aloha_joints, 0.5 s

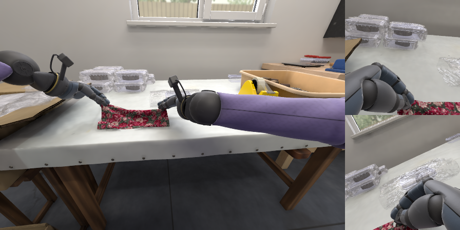R joints 62 21 -75 85 -8 -44 146, 665 -12 813, 46 77 -45, 86 -52 -1, 0, tips 18 40 105, 26 41 107, 7 41 107. L joints 67 37 -60 74 66 -42 59, 695 191 821, 6 -68 -73, -97 -23 13, 0, tips 17 -40 106, 26 -41 107, 7 -41 107. Torso joints 247. Head -6 27. Camera 263 -8 990, 88 -9 -47, -10 -100 0
[1.174, 0.645, -1.047, 1.295, 1.151, -0.726, 1.037, 0.00, 0.017, -0.040, 0.106, 0.026, -0.041, 0.107, 0.007, -0.041, 0.107, 1.089, 0.368, -1.315, 1.483, -0.134, -0.769, 2.545, 0.00, 0.018, 0.040, 0.105, 0.026, 0.041, 0.107, 0.007, 0.041, 0.107, 0.247, -0.098, 0.480]

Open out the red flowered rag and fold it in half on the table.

[1.123, 0.626, -1.028, 1.427, 0.712, -0.849, 1.560, 0.00, 0.019, -0.057, 0.099, 0.026, -0.029, 0.100, 0.007, -0.034, 0.103, 1.089, 0.368, -1.315, 1.483, -0.135, -0.768, 2.545, 0.00, 0.022, 0.072, 0.086, 0.026, 0.019, 0.091, 0.007, 0.028, 0.099, 0.247, -0.098, 0.479]
